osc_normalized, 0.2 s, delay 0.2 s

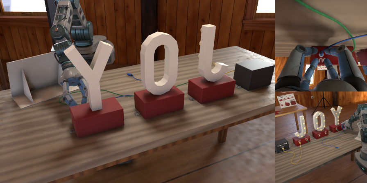R -43 -713 61, 17 -69 -71, 80 -32 50, 35, tips 0 -28 158, 28 0 158, 0 25 158, -26 0 158. Base. Camera 58 -1667 599, 14 87 -47, 98 -17 -3

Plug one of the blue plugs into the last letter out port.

[-0.019, 0.069, 0.134, 0.000, 0.000, 0.000, 0.56, 0.000, 0.000, 0.000, -0.032, 0.000, 0.001, 0.000, 0.000, 0.000, 0.000, 0.000, 0.000, 0.000, 0.000, 0.000]
